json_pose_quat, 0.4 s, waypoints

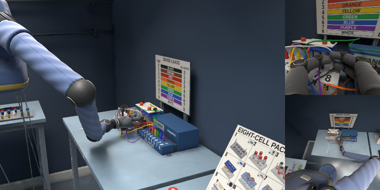R 785 -253 91, 96 27 -5, 27 -96 0, 0, tips 0 -12 159, 15 1 158, -15 12 161. Base. Camera 89 -1854 690, 39 89 -25, 91 -41 -2
{"arm": {"position": [0.785, -0.253, 0.091], "rotation": [0.094, -0.719, -0.100, -0.681], "gripper": 0.000, "thumb": [0.000, -0.012, 0.159], "index": [0.015, 0.001, 0.158], "middle": [-0.015, 0.012, 0.161]}, "base": [0.000, 0.000, 0.000]}

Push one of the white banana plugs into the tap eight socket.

{"arm": {"position": [0.785, -0.252, 0.075], "rotation": [0.094, -0.721, -0.101, -0.679], "thumb": [0.000, 0.000, 0.151], "index": [0.015, -0.003, 0.155], "middle": [-0.015, -0.001, 0.155]}}
